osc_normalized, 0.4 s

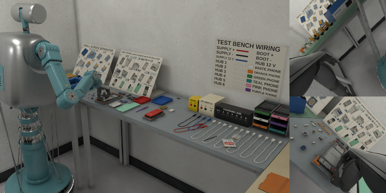R 386 -310 826, 0 0 -100, 100 0 0, 4, tips 18 33 106, 18 61 108, 6 44 68. L 80 305 720, 0 0 -100, -100 -1 0, 96, tips 15 12 123, 21 -106 124, 4 -106 125. Base. Camera -778 -1741 1543, 69 63 -36, 67 -74 -1

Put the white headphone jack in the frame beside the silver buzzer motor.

[-0.002, -0.001, 0.104, 0.000, 0.000, 0.000, 0.93, 0.000, 0.000, 0.000, 0.000, 0.000, 0.000, 0.000, -0.001, 0.019, 0.000, 0.000, 0.000, 0.000, 0.000, 0.000, -1.00, 0.000, 0.000, 0.000, 0.000, 0.000, 0.000, 0.000, 0.000, 0.000, 0.000, 0.000, 0.000]
